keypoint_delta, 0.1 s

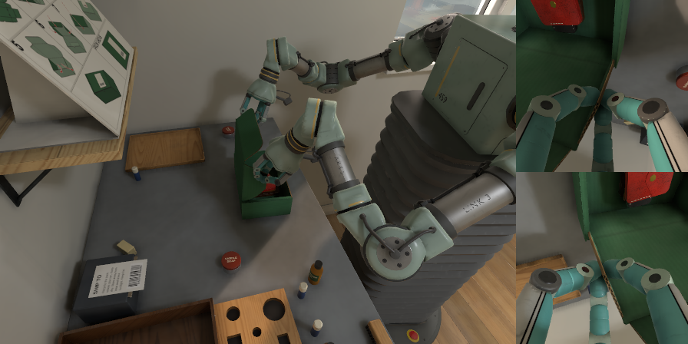R -15 516 790, -35 88 -34, -30 -45 -84, 0, tips 0 -8 146, 8 5 146, -7 0 145. L 25 516 549, -45 87 20, 56 45 -69, 0, tips 0 5 146, 9 -5 146, -7 -3 146. Base. Camera 696, 2 67 74, 100 -2 0

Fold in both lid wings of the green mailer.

R521513486482491496469481497t500513492i481490487m519493488 L517511521481493495468482492t500485491i482510488m518509487 B500500500
